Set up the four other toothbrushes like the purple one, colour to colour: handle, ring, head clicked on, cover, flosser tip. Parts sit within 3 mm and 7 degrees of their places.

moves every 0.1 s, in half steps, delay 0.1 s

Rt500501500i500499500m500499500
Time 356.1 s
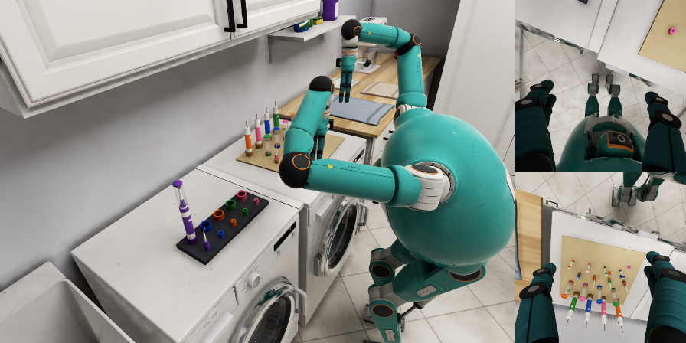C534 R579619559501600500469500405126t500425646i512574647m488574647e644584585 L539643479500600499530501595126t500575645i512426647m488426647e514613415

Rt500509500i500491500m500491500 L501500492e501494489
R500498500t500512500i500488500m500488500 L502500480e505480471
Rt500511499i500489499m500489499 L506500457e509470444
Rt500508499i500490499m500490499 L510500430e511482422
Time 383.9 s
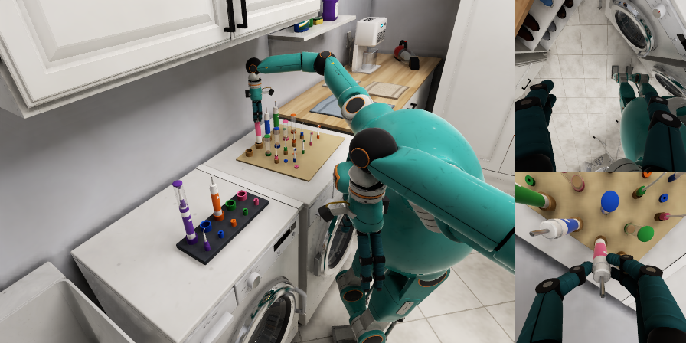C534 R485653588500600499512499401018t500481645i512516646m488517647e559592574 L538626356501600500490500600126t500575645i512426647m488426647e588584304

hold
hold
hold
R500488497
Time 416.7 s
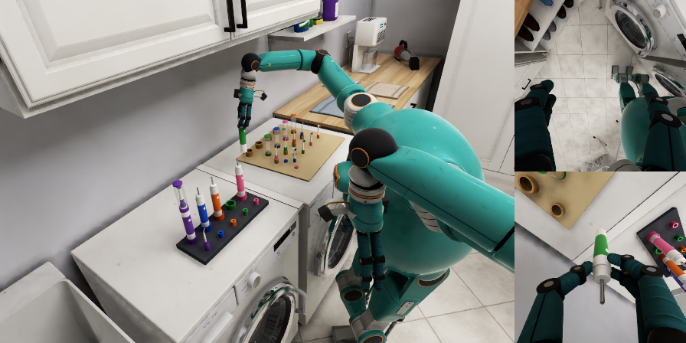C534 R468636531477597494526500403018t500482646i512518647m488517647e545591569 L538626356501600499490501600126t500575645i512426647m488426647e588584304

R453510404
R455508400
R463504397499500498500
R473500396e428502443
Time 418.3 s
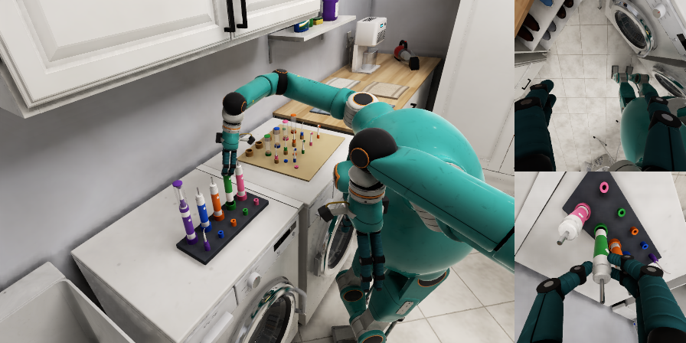C534 R460648473477597494525500403018t500482646i512518647m488517647e511598543 L538626356501600500491500600126t500575645i512426647m488426647e588584304

hold
hold
R500500500
hold
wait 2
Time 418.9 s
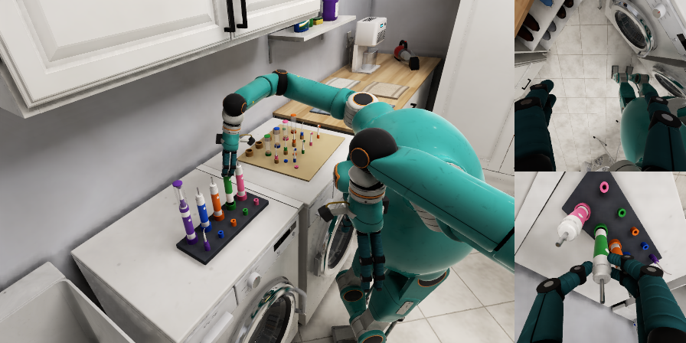C534 R460649473477597494525500403018t500482646i512518647m488517647e511598543 L538626356501600500490500600126t500575645i512426647m488426647e588584304

R499504498502502499500
R497510497
R499512498
R500514500
R500514500
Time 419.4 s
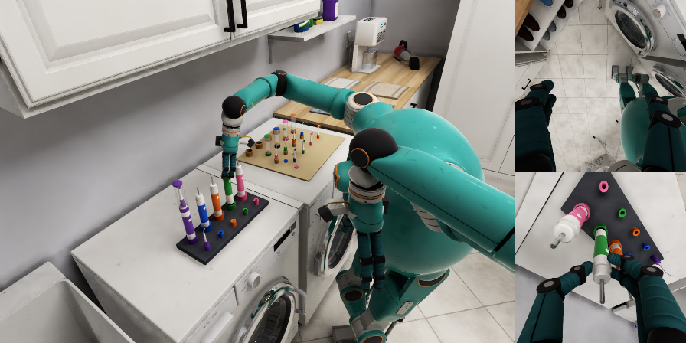C534 R459651473477597495524501403018t500482646i512518647m488517647e510599542 L538626356501600500490500600126t500575645i512426647m488426647e588584304

R500514500
R500516500
R500520500
R500520500
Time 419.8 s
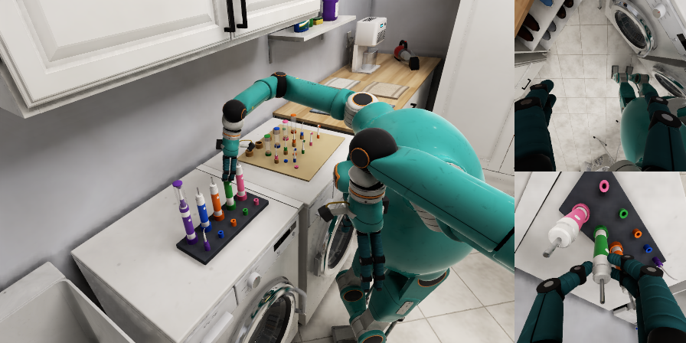C534 R459655473477597495524501403018t500482646i512518647m488517647e510601542 L538626356501600500490500600126t500575645i512426647m488426647e588584304

R500514500
R500506500
hold
hold
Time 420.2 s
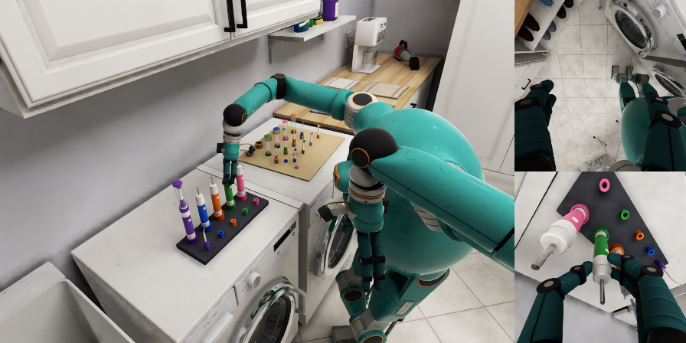C534 R459657473477597495524501403018t500482646i512518647m488517647e510602542 L538626356501600500490500600126t500575645i512426647m488426647e588584304

Rt500507498i500493498m500495498
R500502500t500502499i500498499m500498499
Rt500499500i500501500m500501500
Rt500498500i500502500m500502500
Rt500497500i500503500m500503500
R500498500t500496500i500504500m500504500
R500488500t500493500i500507500m500507500
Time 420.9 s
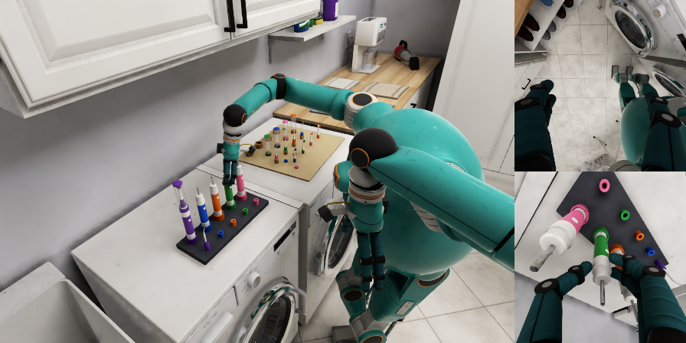C534 R459657473478597495524501403026t500478646i512521647m488521647e509602542 L538626356501600500491500600126t500575645i512426647m488426647e588584304

R500474500i500505500
R500454500
R500438500m500501500e503466495
R501432502
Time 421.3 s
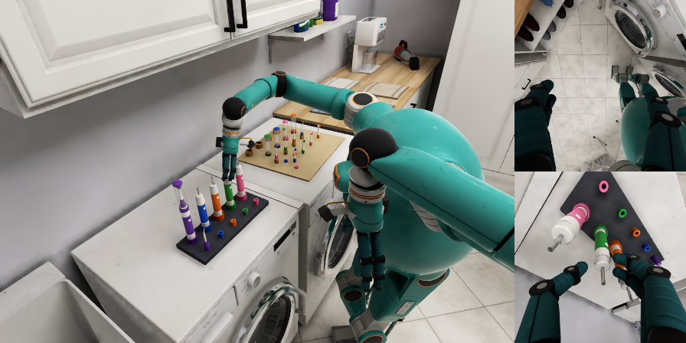C534 R459650473477597495524501403036t500473646i512526647m488526647e510599542 L538626356501600500490500600126t500575645i512426647m488426647e588584304

R504436505
R510452515
R520466528
R534484545
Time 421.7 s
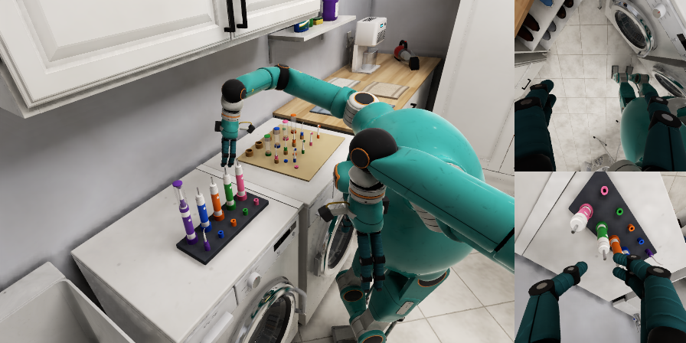C534 R461638475477597495524501403036t500473646i512526647m488526647e512593542 L538626356501600500491500600126t500575645i512426647m488426647e588584304

R542496556
R539502551
R530502540
R517498525
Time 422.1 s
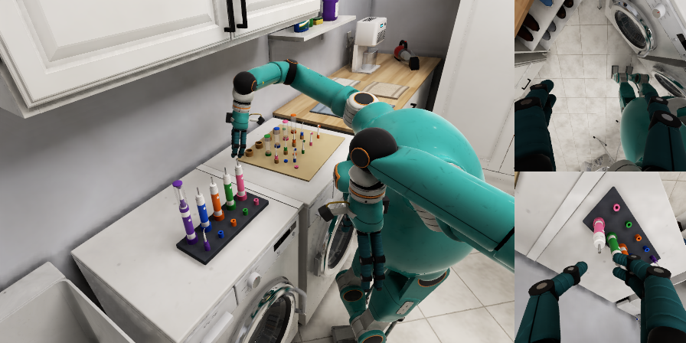C534 R470637487477597495524501403036t500473646i512526647m488526647e522592554 L538626357501600500490500600126t500575645i512426647m488426647e588584304

R510498515
R505500506
hold
hold
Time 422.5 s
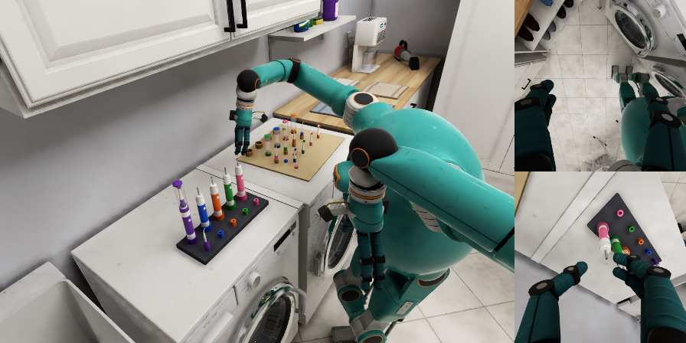C534 R471636489477597495524501403036t500473646i512526647m488526647e524591556 L538626356501600500490500600126t500575645i512426647m488426647e588584304

B500501499
B502505495
B506510490
B509515486
B512520482
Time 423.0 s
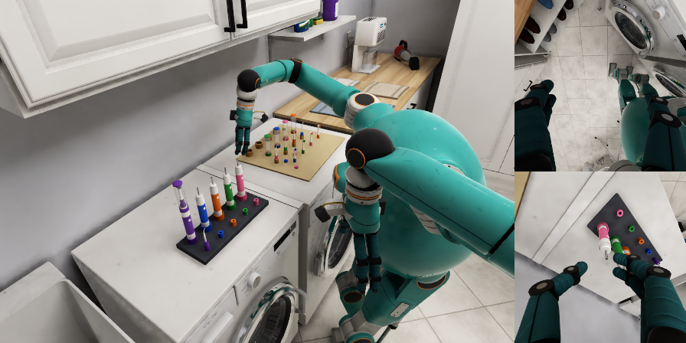C534 R471636488477597496521501402036t500473646i512526647m488526647e525591553 L534626354501600499493501600126t500575645i512426647m488426647e583584300

R499500498 B514524478
B516528474
B518530471
B519532469
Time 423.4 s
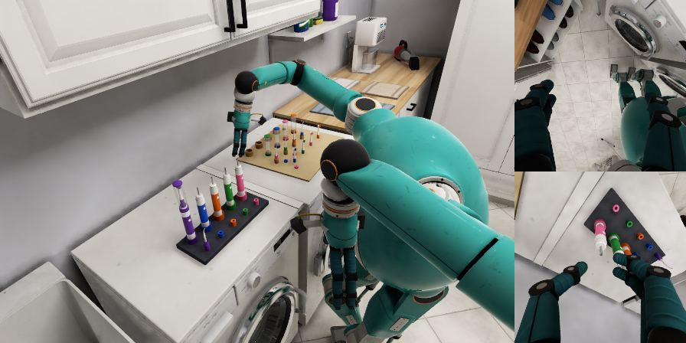C534 R469636485477597497514501401036t500473646i512526647m488526647e528591546 L521626346501600499501501600126t500575645i512426647m488426647e565584289

B521535467
B521535467
B521535467
B520534468
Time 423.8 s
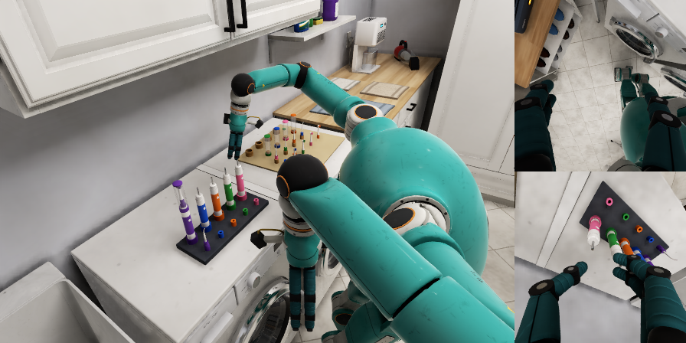C534 R466636481477597500503501400036t500473646i512526647m488526647e531591536 L503626338501600499511500599126t500575645i512426647m488426647e542584276

B519532469
B518530471
B517528474
B514524478
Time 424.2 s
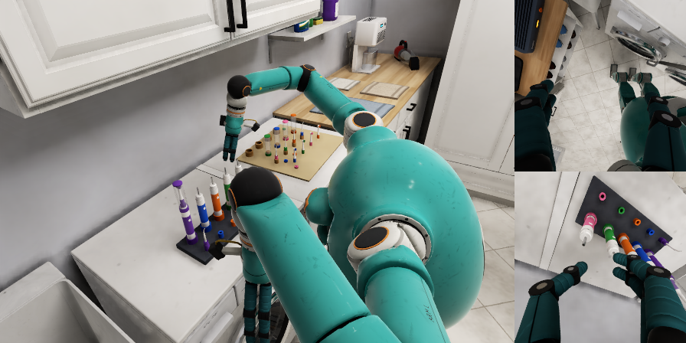C534 R463636478477597502494501400036t500473646i512526647m488526647e533591527 L487626332501600499520500598126t500575645i512426647m488426647e520584267

B512520481
B509515486
B506510490
B502505495
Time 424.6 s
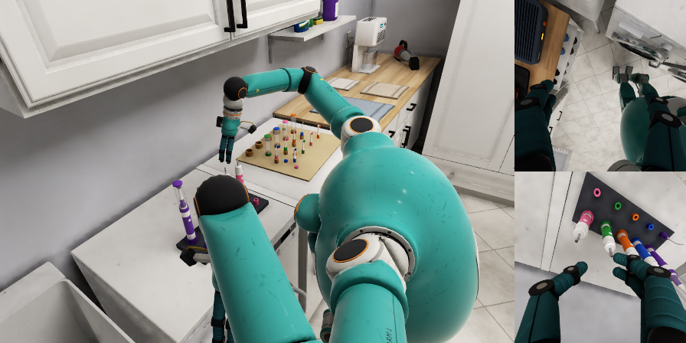C534 R461636477477597503490501400036t500473646i512526647m488526647e533591522 L479626330501600499524500597126t500575645i512426647m488426647e510584264

hold
hold
hold
hold
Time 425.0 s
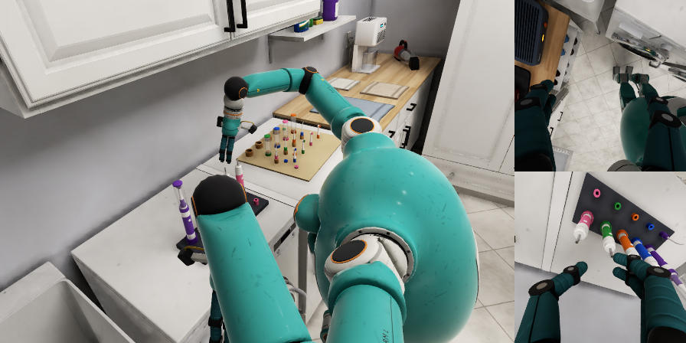C534 R462636477477597503490501401036t500473646i512526647m488526647e534591522 L479626330501600499525501597126t500575645i512426647m488426647e509584263

hold
hold
hold
Rm500501500
Rt500492502i500508502m500508502
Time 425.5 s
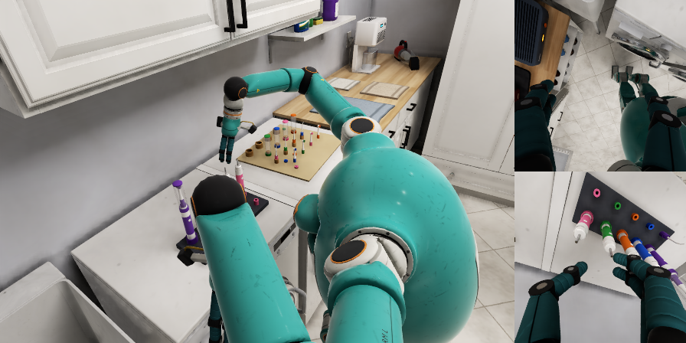C534 R461636477477597503490501401036t500473646i512526647m488526647e534591522 L479626330501600499525500597126t500575645i512426647m488426647e509584263

Rt500477504i500524503m500521503
Rt500464502i500534502m500536502
Rt500464498i500533498m500535498
Rt500475496i500526496m500524497
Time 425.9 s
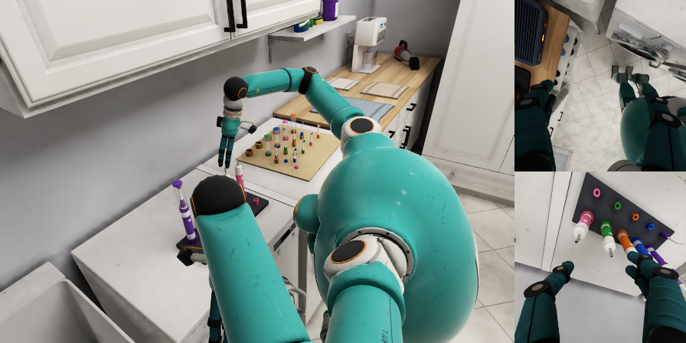C534 R461636477477597503490501401103t500439649i512558650m488559650e533591522 L479626330501600499525500597126t500575645i512426647m488426647e509584263

Rt500487497m500515497
Rt500493498i500508498
Rt500497499
R501500502t500505500i500496500m500495500
